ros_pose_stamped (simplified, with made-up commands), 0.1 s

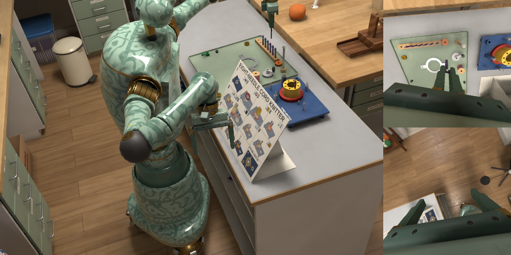R 344 -399 283, 10 -41 -91, -96 -26 1, 110. L 535 433 251, 1 0 -100, 13 -99 0, 11. Base. Camera 512 -1316 1241, -18 71 -68, 98 13 -12
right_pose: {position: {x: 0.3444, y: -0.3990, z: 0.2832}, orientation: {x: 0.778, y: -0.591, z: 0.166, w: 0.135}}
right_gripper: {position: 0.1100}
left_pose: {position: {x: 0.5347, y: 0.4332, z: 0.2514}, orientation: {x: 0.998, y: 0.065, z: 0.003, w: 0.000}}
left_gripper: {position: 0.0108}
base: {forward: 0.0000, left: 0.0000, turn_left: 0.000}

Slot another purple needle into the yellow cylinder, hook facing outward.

right_pose: {position: {x: 0.3445, y: -0.3991, z: 0.2831}, orientation: {x: 0.778, y: -0.591, z: 0.166, w: 0.134}}
left_pose: {position: {x: 0.5510, y: 0.3720, z: 0.2588}, orientation: {x: 1.000, y: 0.008, z: 0.003, w: 0.005}}
left_gripper: {position: 0.0061}
base: {forward: 0.0001, left: 0.0000, turn_left: 0.000}
